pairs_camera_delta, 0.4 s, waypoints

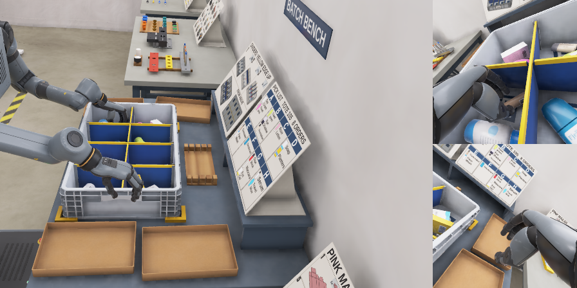R -262 138 1203, 8 83 55, 99 -13 5, 39, tips 17 19 123, 26 74 125, 6 74 124, -15 74 121. L -415 -68 1802, 3 91 41, -73 30 -62, 26, tips 17 -25 124, 25 -67 125, 6 -67 124, -14 -67 121. Base. Camera 972, 9 -85 -52

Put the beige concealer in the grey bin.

R: position x=+0 y=+0 z=+0 grip=+1 thumb thumb_x=+0 thumb_y=+1 thumb_z=+0 index index_x=+0 index_y=-1 index_z=+0 middle middle_x=+0 middle_y=-1 middle_z=+0 ring ring_x=+0 ring_y=+0 ring_z=+0 | L: position x=+7 y=-99 z=-34 rotation rx=+0.3 ry=+2.3 rz=+2.2 grip=+10 thumb thumb_x=+0 thumb_y=+5 thumb_z=+0 index index_x=+1 index_y=-6 index_z=+0 middle middle_x=+0 middle_y=-5 middle_z=+0 ring ring_x=-1 ring_y=-6 ring_z=+0 | base forward=+0 left=+0 turn_left=+0.0
